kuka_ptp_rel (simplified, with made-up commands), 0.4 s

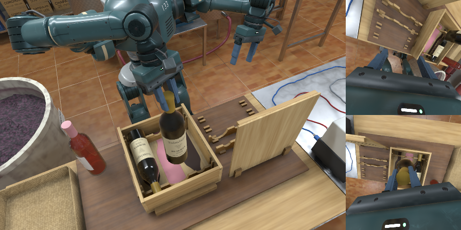R joints 134 36 -113 89 -66 83 38, 518 -184 434, 28 4 -96, 15 -99 1, 28. L joints 66 53 -41 116 95 -102 61, 412 193 318, 10 -35 -93, 1 -94 35, 81. Torso joints 463. Base. Camera 884 -374 876, -57 30 -77, 56 82 -9

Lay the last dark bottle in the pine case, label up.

R: PTP_REL {A1 -2.60, A2 -9.25, A3 1.77, A4 -6.19, A5 1.42, A6 -1.35, A7 -0.07}
R: GRIP(0.0)
L: PTP_REL {A1 0.04, A2 -0.03, A3 0.00, A4 -0.05, A5 0.01, A6 -0.03, A7 -0.01}
SET_base({forward -6.5, left -28.5, turn_left -3.30})
